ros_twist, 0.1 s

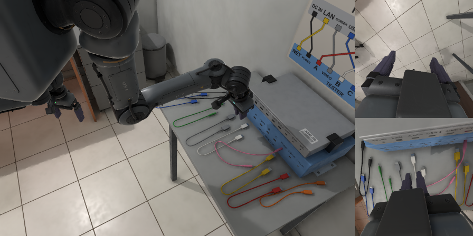R 308 -570 896, 20 -23 -95, -75 -66 0, 16. L 220 120 820, 0 0 -100, 0 -100 0, 94. Base. Camera -342 -443 1604, 63 12 -77, 19 -98 1

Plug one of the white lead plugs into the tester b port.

right_twist: {linear: {x: 0.036, y: -0.050, z: -0.071}, angular: {x: 0.00, y: 0.00, z: -0.09}}
right_gripper: {position: 0.025}
left_twist: {linear: {x: 0.000, y: 0.000, z: 0.000}, angular: {x: 0.00, y: 0.00, z: 0.00}}
left_gripper: {position: 0.094}
cmd_vel: {linear: {x: 0.000, y: 0.000}, angular: {z: 0.00}}
